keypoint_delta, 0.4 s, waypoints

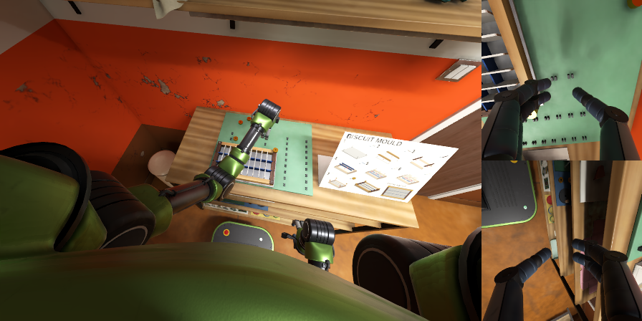R 245 784 52, 7 93 37, 16 -38 91, 31, tips 0 -25 145, 12 23 147, -12 23 146. L 141 699 531, 0 100 0, 42 0 91, 32, tips 0 25 146, 12 -24 146, -12 -24 147. Base. Camera 1614, 0 89 46, 100 0 0

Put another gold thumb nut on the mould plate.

R500500500499502496501498504t500500500i500500500m500501501 L422503644488500500511501502t500500500i500500500m500499499 B500500500
